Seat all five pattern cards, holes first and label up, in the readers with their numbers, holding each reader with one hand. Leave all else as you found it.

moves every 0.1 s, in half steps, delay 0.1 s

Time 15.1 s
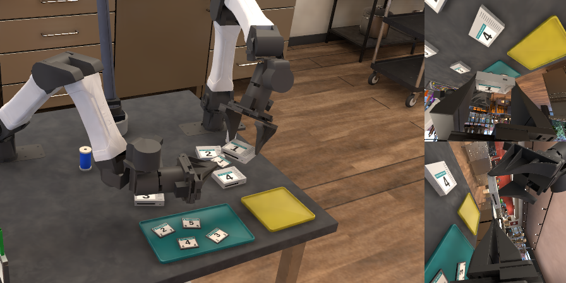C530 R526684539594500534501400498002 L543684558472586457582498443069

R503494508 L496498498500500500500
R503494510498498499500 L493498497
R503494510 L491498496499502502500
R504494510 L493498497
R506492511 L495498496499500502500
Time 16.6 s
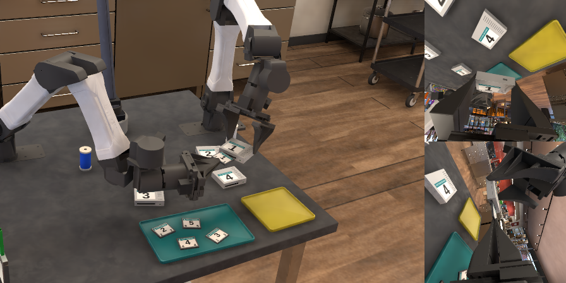C530 R527684543593500536501400496002 L542684559473587460582499442069

R496494509493494495500 L500496489493504501500
R495496511493492495500 L500494489493506501500
R494496510495492496500 L501494487492508499500
R491496511496490498500 L500494489492510499500
R491498511 L500494489493510497500
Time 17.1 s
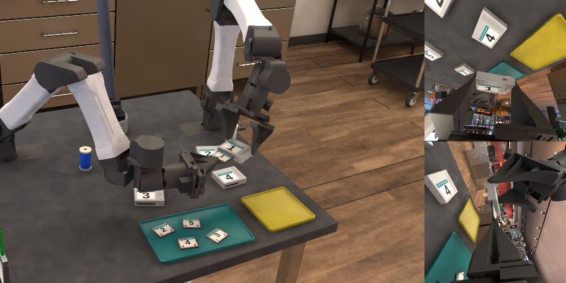C530 R526684544592499538499400499002 L541684558470586459579499438069

R493498512498492499500 L498494488493510497500
R497498518500492500500 L493490480489506500500
R499496523500492500500 L485486472488504504500
R502496533498492499500 L479482466485504505500
R504500538498490499500 L477480465484502507500
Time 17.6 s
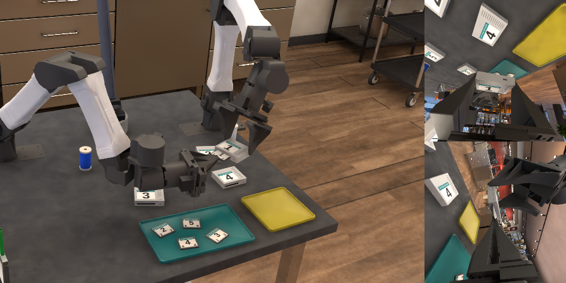C530 R526683546591499541499400500002 L538684557467585459575498434069

R504502534 L485482468
L485482468
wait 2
R504502543500488500500 L480474458477508508500
R507502557500484500500 L473468444472510510500
R508502572498480499500 L463458431464514514500
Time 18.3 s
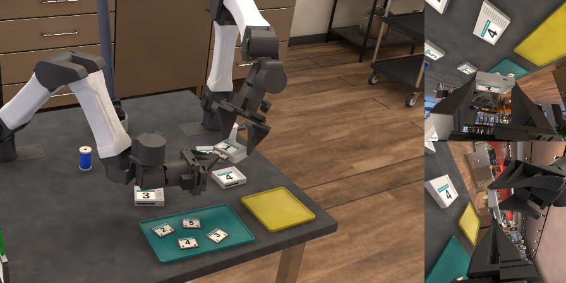C530 R527683547591499542499400500002 L538684557467585459576498435069

R506502587498476499500 L454448417456518517500
R504502601498470499500 L444438404449522520500
R504502614500466500500 L436428392441524524500
R501502621500464500500 L430422385436528524500
R499502625498462499500 L428416380434530525500
